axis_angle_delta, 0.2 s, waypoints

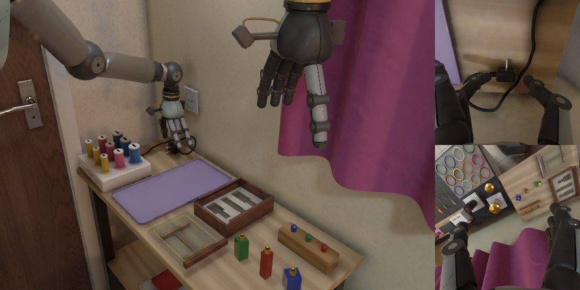R 530 -109 452, 0 0 -100, 0 100 0, 126, tips 0 -75 145, 23 74 147, 0 74 147, -23 74 147. L 443 633 62, -8 -3 -100, -38 92 0, 52, tips 0 35 145, 23 -99 132, 0 -34 147, -23 -97 134. Base. Camera 283 -573 673, 24 85 -47, 96 -27 0

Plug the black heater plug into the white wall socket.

right position: -0.1 -0.1 0.0; index: 0.0 0.0 0.0; middle: 0.0 0.0 0.0; ring: 0.0 0.0 0.0
left position: -1.9 -1.1 0.3; rotation: -0.92 0.39 -0.01 0.2; gripper: 5.1; thumb: 0.0 -0.1 0.0; index: 0.0 -0.2 -0.2; middle: 0.0 0.1 0.0; ring: 0.0 -0.5 -0.5
base: 0.0 0.0 0.0
